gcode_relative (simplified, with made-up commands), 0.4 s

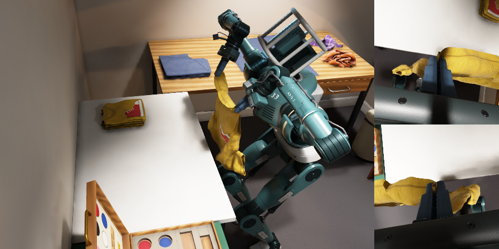R 308 -125 337, 51 30 -81, 8 -95 -30, 3. L 308 141 337, 49 -28 -83, -8 -96 28, 2. Base. Camera 757 1121 1100, -19 -76 -63, -97 22 4

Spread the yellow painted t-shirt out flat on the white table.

T1 G91 G1 X0.0 Y0.1 Z-0.5 A0.0 B0.0 C0.0 S0.0
T2 G91 G1 X0.0 Y0.0 Z0.0 A0.0 B0.0 C0.0 S0.8
M100 (base) 10.9 0.0 0.0
